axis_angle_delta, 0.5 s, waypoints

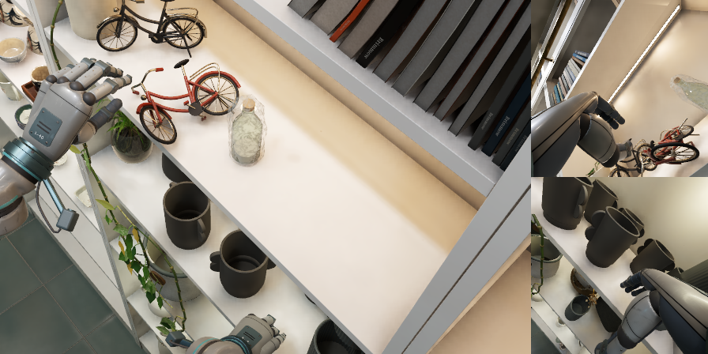R 409 -123 40, 0 0 -100, 100 0 0, 93, tips 15 -10 122, 21 103 119, 4 105 123, -13 105 119, -28 101 98. L 460 157 479, 94 6 -33, -34 11 -93, 30, tips 15 -25 122, 21 -70 123, 4 -70 123, -12 -70 120, -28 -72 108. Camera 95 -308 1098, 50 29 -82, 58 -81 7

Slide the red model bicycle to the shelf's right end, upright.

right position: 0.0 0.0 0.0
left position: 2.2 -0.3 -4.4; rotation: 0.93 0.31 -0.20 22.2; gripper: 3.0; thumb: 0.0 0.0 -0.1; index: 0.0 0.0 0.0; middle: 0.0 0.0 0.0; ring: 0.0 0.0 0.0; little: 0.0 0.0 0.0
